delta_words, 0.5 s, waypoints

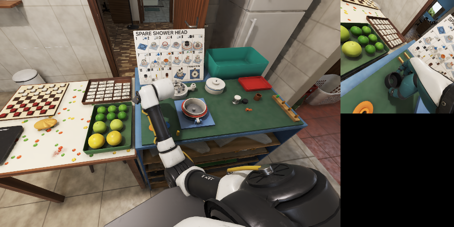R -82 535 488, 0 100 0, -49 0 87, 32, tips 15 14 124, 15 77 126, 6 44 74, -10 40 65, -21 39 59. Base. Camera 579, 2 76 65, 100 -2 0

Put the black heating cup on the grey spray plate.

R right 13 up 36 tipaway 0 close 16t501512498i501488498m500500495r500500494l500500496 B500500501
